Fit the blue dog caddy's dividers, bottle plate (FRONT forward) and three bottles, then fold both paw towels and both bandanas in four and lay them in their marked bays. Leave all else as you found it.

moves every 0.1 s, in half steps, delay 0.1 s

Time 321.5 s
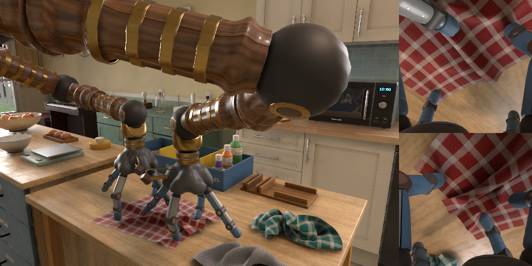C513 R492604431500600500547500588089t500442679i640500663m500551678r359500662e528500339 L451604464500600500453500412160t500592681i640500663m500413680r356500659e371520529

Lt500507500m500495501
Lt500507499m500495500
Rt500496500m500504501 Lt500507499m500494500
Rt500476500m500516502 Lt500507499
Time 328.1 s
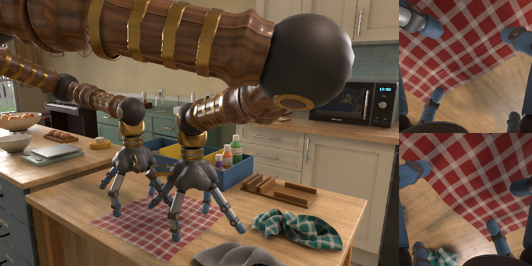C513 R495602432500600500547500588133t500418679i640500663m500571679r360500663e529498339 L450602463500600500453500412136t500583679i640500663m500427679r354500658e371518529

Rt500508500m500488500 Lt500492500m500512500
Rt500508500m500488500 Lt500492500m500512500
Rt500511500m500488500 Lt500491500m500512500
Rt500512500m500488500 Lt500489500m500512500
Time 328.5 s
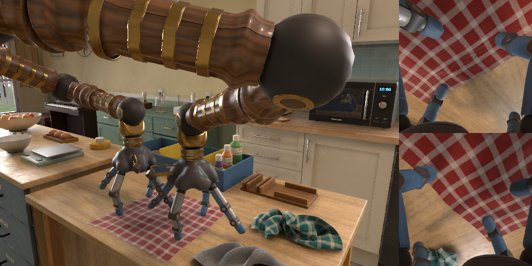C513 R495602432500600500547500588106t500430679i640500663m500555679r360500663e529498339 L450602463500600500453500412109t500572679i640500663m500442679r354500658e371518529

Rt500512500m500488500 Lt500488500m500513500
Rt500512500m500487500 Lt500488500m500513500
Rt500512500m500487500 Lt500487500m500513500
Rt500512500m500489500 Lt500487500m500513500
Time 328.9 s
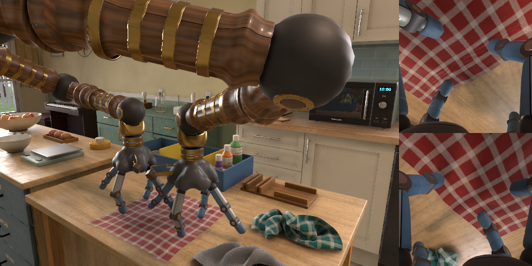C513 R495602432500600500547500588080t500443679i640500663m500543679r360500663e529498339 L450602463500600500453500412084t500559679i640500663m500456679r354500658e371518529

Rt500512500m500494500 Lt500487500m500506500
Rt500513500m500496500 Lt500487499m500505499
Rt500513500 Lt500487499
Rt500503499i505500495m500494498r495500495 Lt500497499i506500495m500506498
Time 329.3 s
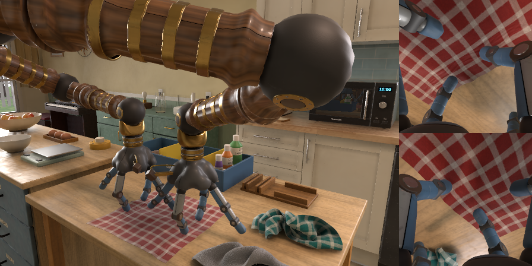C513 R495602432500600500547500588052t500461679i640500663m500533679r360500663e529498339 L450602463500600500453500412054t500540679i640500663m500467679r354500658e371518529

Rt500509496i503500498m500484493r497500498 Lt500492496i503500497m500517493r505500504
Rt500501500i506500495m500500499r494500495 Lt500497500i505500495m500500501r499500500
Rt500507498i504500497m500495497r496500497 Lt500498501m500496502
Rt500510496i498500502m500491495r502500502 Lt500500503
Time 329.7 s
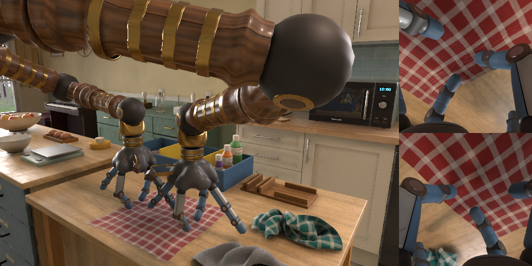C513 R495602432500600500547500588037t500468678i644500660m500525676r356500660e529498339 L450602463500600500453500412039t500533677i644500659m500475677r355500659e371518529

Ri491500507m500487494r509500507 Lt500498500i501500500m500503499r500500501
Rt500496503i502500498m500509504r498500498 Lt500490495i496500504m500515492r506500505
Rm500515507 Lt500499500i501500500m500498500r501500500
Li501500499r498500498
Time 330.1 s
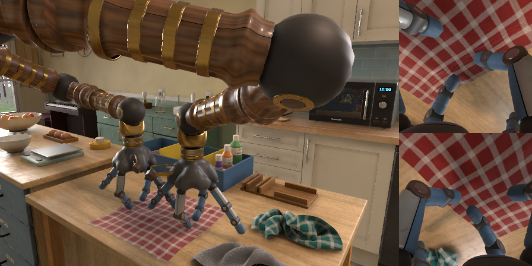C513 R495602432500600500547500588029t500473676i641500662m500521675r359500662e529498339 L450602463500600500453500412030t500528676i644500659m500478675r358500661e371518529

Lr495500496
hold
Lr496500496
Lr498500498
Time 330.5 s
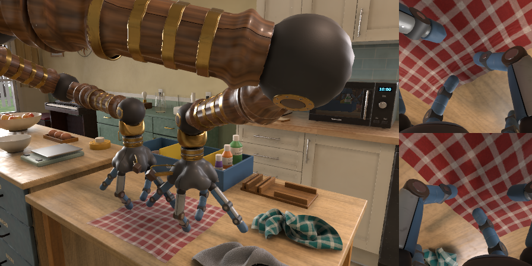C513 R495602432500600500547500588044t500468679i645500658m500531679r355500658e529498339 L450602463500600500453500412043t500532679i646500657m500469678r356500659e371518529

hold
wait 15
R497500497 L498500499
R495504495 L498504499
R495506497 L498506499
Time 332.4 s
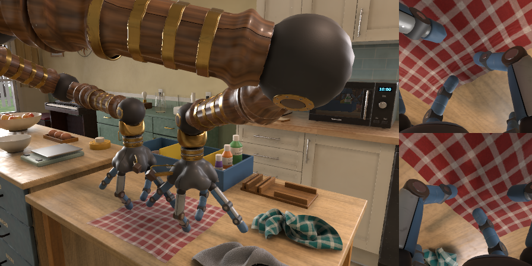C513 R495602431500600500547500588044t500468679i645500658m500532679r355500658e529498338 L450602463500600500453500412044t500532679i646500657m500468678r354500658e371519529

R496504499 L498506499
R496504499 L498504499
R496504499 L496504499
R498504499 L496504499
